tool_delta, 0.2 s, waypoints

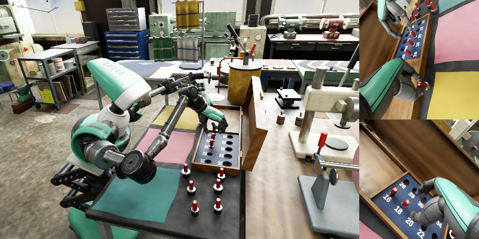R 130 513 845, 2 100 7, 100 -2 4, 40, tips 15 19 124, 24 75 126, 6 75 125, -10 40 66, -21 39 59. L 92 558 1046, -1 100 0, -32 -1 95, 2, tips 15 -34 124, 16 -57 126, 6 -45 63, -10 -42 56, -22 -42 51. Base. Camera 606, -2 47 88, 100 3 0

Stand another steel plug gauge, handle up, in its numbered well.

R462496493500499502501t500500500i500500500m500500500r500500500l501500500 L500500496500500500498t501485495i502514495m500500500r500500500l500500500 B500500500
